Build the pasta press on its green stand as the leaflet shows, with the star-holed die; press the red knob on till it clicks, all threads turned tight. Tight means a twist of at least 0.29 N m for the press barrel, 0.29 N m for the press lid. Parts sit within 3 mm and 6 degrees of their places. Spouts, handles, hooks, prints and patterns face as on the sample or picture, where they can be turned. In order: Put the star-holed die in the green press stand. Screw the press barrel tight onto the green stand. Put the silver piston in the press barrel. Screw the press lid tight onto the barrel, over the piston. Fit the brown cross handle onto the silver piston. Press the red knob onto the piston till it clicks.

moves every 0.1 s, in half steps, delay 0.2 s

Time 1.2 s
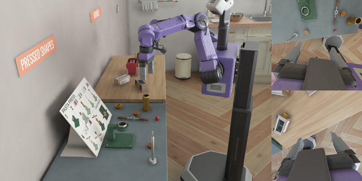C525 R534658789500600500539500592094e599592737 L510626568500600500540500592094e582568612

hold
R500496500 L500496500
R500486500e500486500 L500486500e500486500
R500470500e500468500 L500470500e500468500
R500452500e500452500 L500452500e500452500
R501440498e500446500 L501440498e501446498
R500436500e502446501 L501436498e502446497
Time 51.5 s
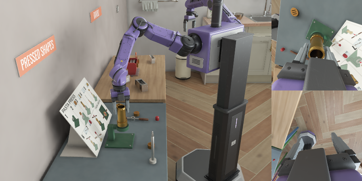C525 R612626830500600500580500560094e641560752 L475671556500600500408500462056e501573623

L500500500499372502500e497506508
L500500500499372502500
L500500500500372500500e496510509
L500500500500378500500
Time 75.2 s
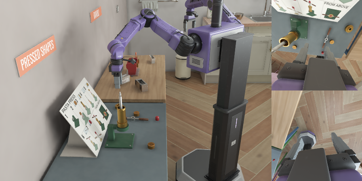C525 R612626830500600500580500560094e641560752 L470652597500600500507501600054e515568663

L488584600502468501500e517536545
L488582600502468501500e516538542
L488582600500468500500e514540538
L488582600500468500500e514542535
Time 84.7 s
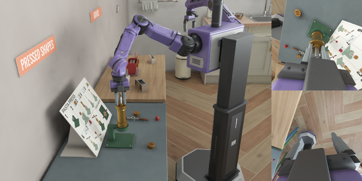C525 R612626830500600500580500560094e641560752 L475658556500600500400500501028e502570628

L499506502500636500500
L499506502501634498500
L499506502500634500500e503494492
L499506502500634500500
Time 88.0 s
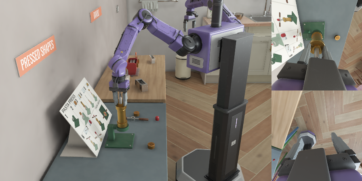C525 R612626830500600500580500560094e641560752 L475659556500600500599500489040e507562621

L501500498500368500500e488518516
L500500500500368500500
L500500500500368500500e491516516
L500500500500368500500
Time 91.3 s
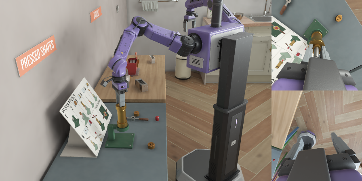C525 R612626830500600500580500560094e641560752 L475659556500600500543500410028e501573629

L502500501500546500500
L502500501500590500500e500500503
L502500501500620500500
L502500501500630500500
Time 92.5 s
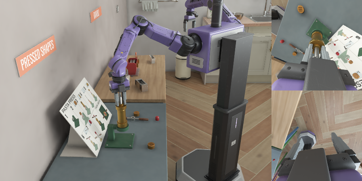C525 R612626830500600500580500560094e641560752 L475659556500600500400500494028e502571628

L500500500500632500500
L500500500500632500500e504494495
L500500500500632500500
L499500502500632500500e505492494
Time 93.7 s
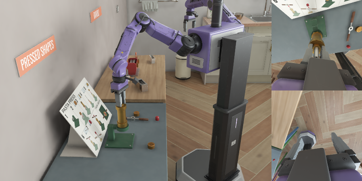C525 R612626830500600500580500560094e641560752 L475659556500600500565500576028e505566624

L499500502500632500500e510486487
L499500502500632500500
L499500502500632500500e510488487
L499500502500626500500
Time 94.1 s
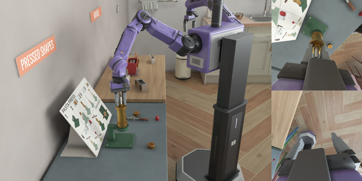C525 R612626830500600500580500560094e641560752 L475659556500600500600500506028e506563622

L500500503500588500500
hold
hold
hold
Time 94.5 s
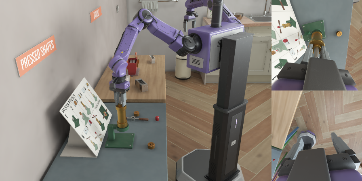C525 R612626830500600500580500560094e641561752 L475659556500600500586500449028e508561620

L500500503501500498511
hold
hold
L500500500500500500500
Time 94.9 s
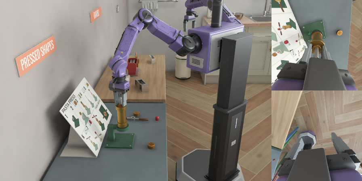C525 R612626830500600500580500560094e641560752 L475659556500600500586500449039e508561620

L501500498500492500500
L501500498500454500500e493508510
L501500498500412500500
L500500500500380500500
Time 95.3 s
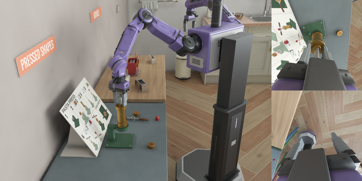C525 R612626830500600500580500560094e641560752 L475659556500600500589500455039e508561620

L499500502500370500500e488516516
L500500500500368500500
L500500500500368500500
L500500500500368500500e492516514
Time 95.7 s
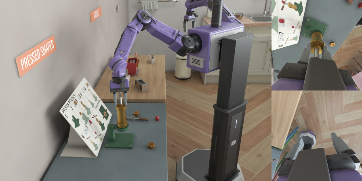C525 R612626830500600500580500560094e641560752 L475659556500600500596500529039e505564623

L500500500500368500500
L502498501500368500500
L500498500500368500500e493512510
L500498500500368500500
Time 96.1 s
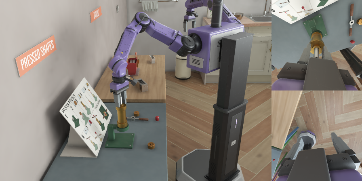C525 R612626830500600500580500560094e641561752 L475659556500600500545500589039e504567625

L500500500500368500500e490516510
L500500500500368500500
L500500500500368500500
L500500500500368500500e496510505
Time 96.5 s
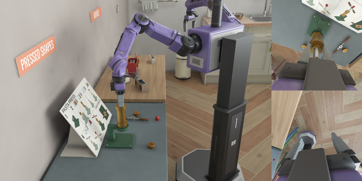C525 R612626830500600500580500560094e641560752 L475659556500600500466500594039e503569627

L500500500500368500500
L501500498500368500500e495512506
L500500500500368500500
L500500500500368500500
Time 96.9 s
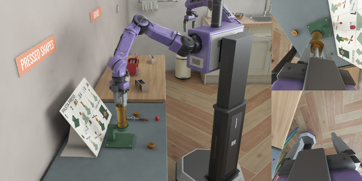C525 R612626830500600500580500560094e641561752 L475659556500600500408500540039e502570628

L500500500500368500500e496506505
L500500500499368502500
L503500500499368502500e495510506
L502500501499368502500
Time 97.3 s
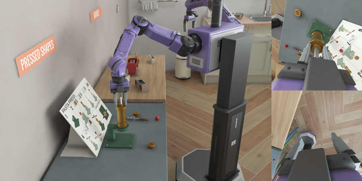C525 R612626830500600500580500560094e641560752 L475659556501600500408500461039e502571628

L500498500500368500500
L500498500500368500500e496508502
L500500500502368501500
L501500498500368500500
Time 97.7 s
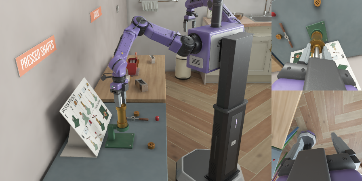C525 R612626830500600500580500560094e641560752 L475659556500600500465500406039e501572629

L500500500500374500500e499504502
L500500500500412500500
hold
hold
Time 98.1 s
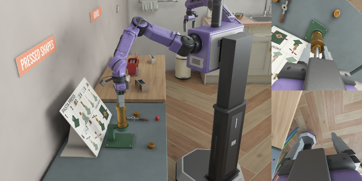C525 R612626830500600500580500560094e641561752 L475659556500600500538500408039e501573629

hold
L500500500500500500461
hold
hold
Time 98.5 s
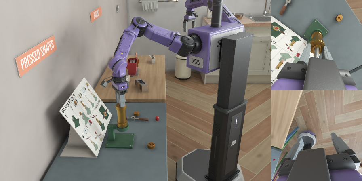C525 R612626830500600500580500560094e641561752 L475659556500600500542500409028e501573629

hold
L500500500500508500500
L500500500500546500500
L500500500500588500500e500498500
L500500500500620500500
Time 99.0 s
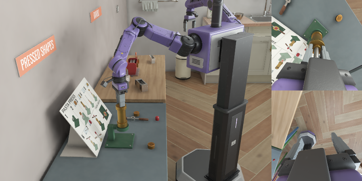C525 R612626830500600500580500560094e641561752 L475659556500600500540500408028e501573629

L500500500500630500500e500498500
L499500502500632500500
L499500502500632500500e502498501
L499500502500632500500
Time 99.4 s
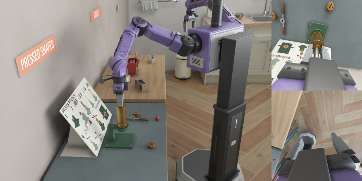C525 R612626830500600500580500560094e641560752 L475659556500600500471500404028e501572629

L499500502500632500500
L499500502500632500500e502494497
L500500500500632500500
L500500500500632500500e501498498
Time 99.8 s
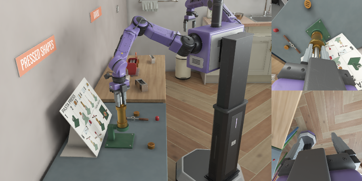C525 R612626830500600500580500560094e641560752 L475659556500600500411500455028e502571628

L499500502500632500500
L499500502500634500500
L499500502500634500500e504492495
L499500502500632500500
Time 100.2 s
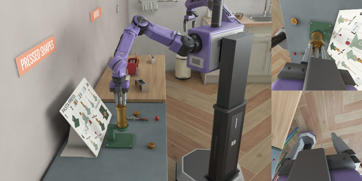C525 R612626830500600500580500560094e641560752 L475659556500600500406500533028e502570627

L499500502500632500500e502496497
L499500502500632500500
L499500502500632500500
L499500502500632500500e505490494
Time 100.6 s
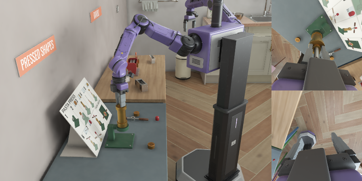C525 R612626830500600500580500560094e641561752 L475660556500600500460500592028e503569627

L499500502500632500500
L499500502500632500500
L499500502500632500500e507488490
L499500502500632500500
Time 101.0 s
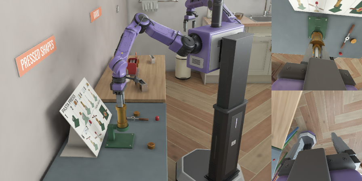C525 R612626830500600500580500560094e641560752 L475660556500600500539500592028e504567625

L499500502500634500500e506490492
L499500502500634500500
L499500502500632500500
L499500502500632500500e510486487
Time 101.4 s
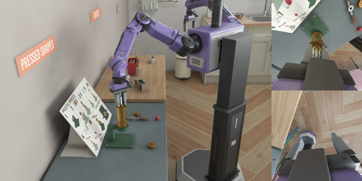C525 R612626830500600500580500560094e641560752 L475660556500600500594500535028e505565623

L499500502500624500500
L499500502500588500500
hold
L499500502500512500500
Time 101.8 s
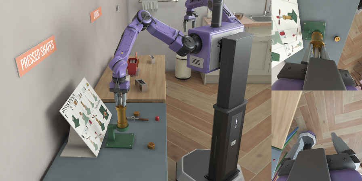C525 R612626830500600500580500560094e641560752 L475660556500600500591500458028e507562621

hold
hold
L499500502500500500512
hold
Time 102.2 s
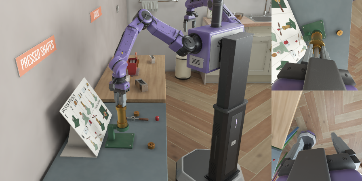C525 R612626830500600500580500560094e641560752 L475660556500600500586500449028e507562620

hold
hold
L503498500500492500500
L503498500500454500500
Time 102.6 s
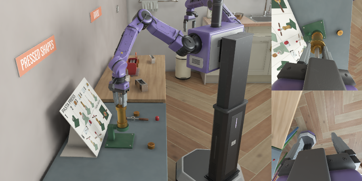C525 R612626830500600500580500560094e641560752 L475660556500600500586500448040e507562620

L501500498500410500500e490514513
L500500500500378500500
L500500500500370500500
L500500500500368500500e489516514
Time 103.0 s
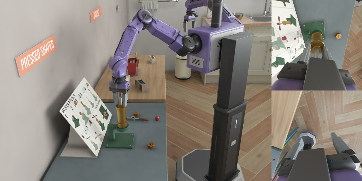C525 R612626830500600500580500560094e641561752 L475660556500600500598500479040e506564622

L500500500500368500500
L500500500500368500500e489518512
L500500500502368501500
L500500500502368501500e491514508
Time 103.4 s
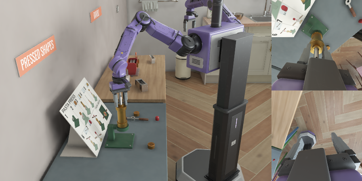C525 R612626830500600500580500560094e641560752 L475660556500600500582500557040e504566624

L501500498500368500500
L500500500500368500500
L500500500500368500500e494512508
L500498500500368500500
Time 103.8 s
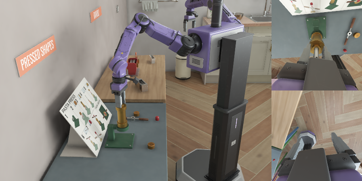C525 R612626830500600500580500560094e641560752 L475660556500600500516500599040e503568626

L500498500500368500500
L500500500500368500500e495510506
L500500500502368501500
L500500500502368501500e495512506
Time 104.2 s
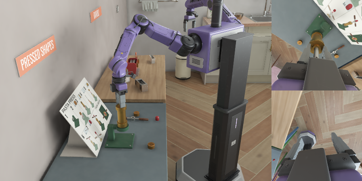C525 R612626830500600500580500560094e641560752 L475660556500600499439500579040e502570627

L500500500500368500500
L502500501500368500500
L500500500500368500500e496506505
L500500500500368500500
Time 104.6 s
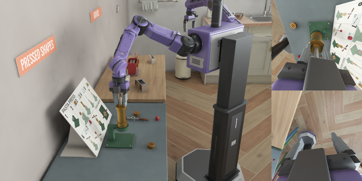C525 R612626830500600500580500560094e641561752 L475660556500600500401500510040e502571628

L501500498500368500500
L500500500500368500500e498506503
L500500500500368500500
L500498500500368500500e496508505
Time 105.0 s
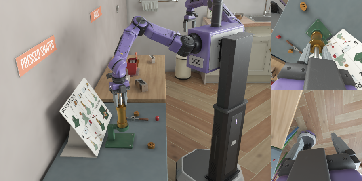C525 R612626830500600500580500560094e641560752 L475660556500600500424500435040e501572628

L500500500500368500500
L503500500500368500500e498506506
L501500498500376500500
L500500500500414500500
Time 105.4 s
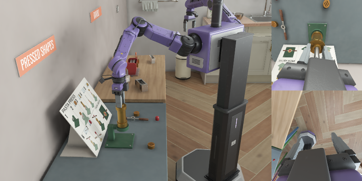C525 R612626830500600500580500560094e641560752 L475660556500600500505500400040e501573629

L500498500500456500500
hold
hold
L500500500
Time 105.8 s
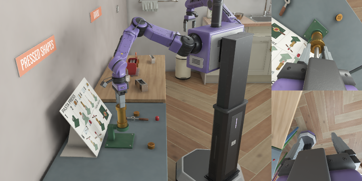C525 R612626830500600500580500560094e641560752 L475660556500600500542500409040e501573629

L500500500500502500460
hold
hold
hold
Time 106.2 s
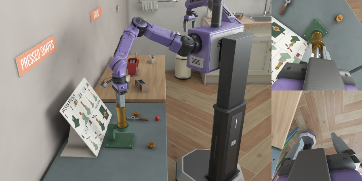C525 R612626830500600500580500560094e641560752 L475660556500600500542500409028e501573629

L499500502500508500500
L499500502500544500500
L500500500500588500500e500500503
L500500500500620500500
L500500500500630500500e500500503
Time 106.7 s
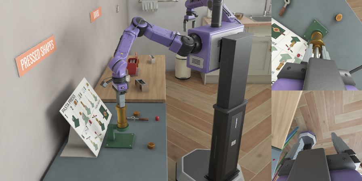C525 R612626830500600500580500560094e641560752 L475660556500600500529500404028e501573629

L500500500500632500500
L500500500500632500500e502498501
L500500500500632500500
L499500502500632500500e501496498
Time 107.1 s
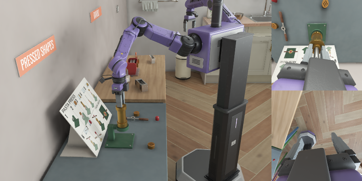C525 R612626830500600500580500560094e641560752 L475660556500600500444500417028e501573629

L499500502500632500500
L499500502500632500500e501496498
L499500502500632500500
L500500500500632500500e502496497
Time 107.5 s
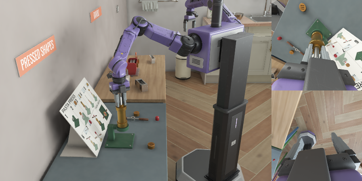C525 R612626830500600500580500560094e641560752 L475660556500600500401500484028e502571628

L500500500500632500500
L500500500500632500500e504494495
L499500502500632500500
L499500502500634500500e502494494
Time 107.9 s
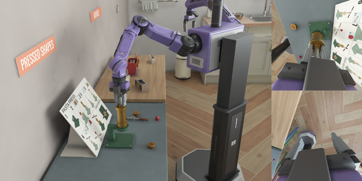C525 R612626830500600500580500560094e641560752 L475660556500600500415500552028e502570627

L499500502500634500500
L499500502500632500500e502494494
L499500502500632500500
L499500502500632500500
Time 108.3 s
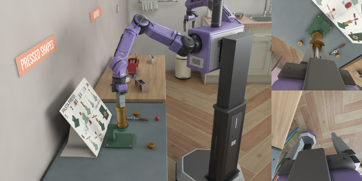C525 R612626830500600500580500560094e641560752 L475660556500600500489500599028e503569626

L499500502500632500500e506490492
L499500502500634500500
L500500500500634500500
L500500500500636500500e507488490
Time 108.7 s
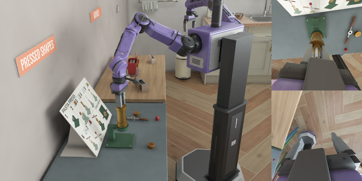C525 R612626830500600500580500560094e641560752 L475660556500600500556500583028e504567625

L500500500500636500500
L501500498500636500500
L500500500500636500500e510486487
L498500499500628500500
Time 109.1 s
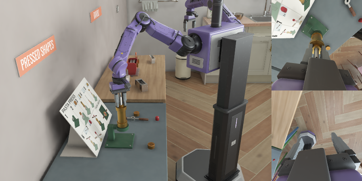C525 R612626830500600500580500560094e641560752 L475660556500600500599500516028e505565623

L498500499500590500500
hold
L498500499499514502500
hold
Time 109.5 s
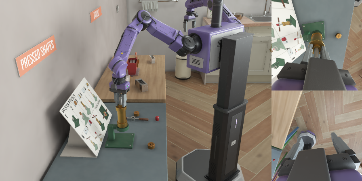C525 R612626830500600500580500560094e641561752 L475660556500600500588500452029e507563620

hold
L499500502500502500500
L499500502500502500540
L499500502500502500540
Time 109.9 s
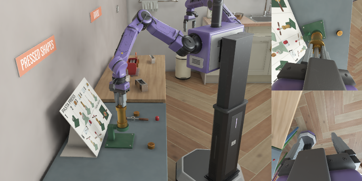C525 R612626830500600500580500560094e641561752 L475660556500600500586500450028e507563621

L500500500500502500536
hold
L501500498500492500500
L500500500500454500500
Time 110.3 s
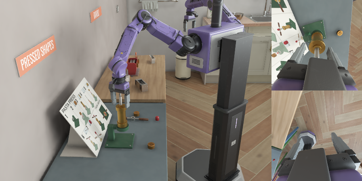C525 R612626830500600500580500560094e641561752 L475660556500600500586500449072e507563621

L500500500500410500500e490514513
L500500500500376500500
L500500500500366500500
L500500500500364500500e489516514
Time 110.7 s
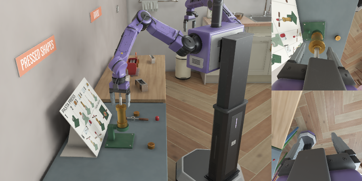C525 R612626830500600500580500560094e641561752 L475660556500600500600500490072e506564622

L503500500498372499500
L500498500494410495500
L500496500486456489500
L499494502476488482500
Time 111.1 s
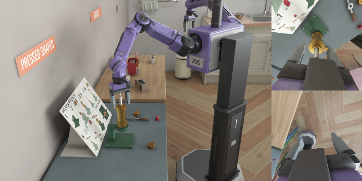C525 R612626830500600500580500560094e641560752 L475660556501600499579500562072e504567625

L499494502471500476500
L500494503469500472500e484550563
L499498502470502473500
L500510500475500479500
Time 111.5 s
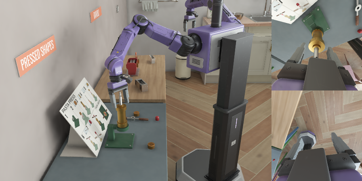C525 R612626830500600500580500560094e641560752 L475659556514598483575500566072e502573634

L498522499483500485500
L501528498
L501528498
L503520500
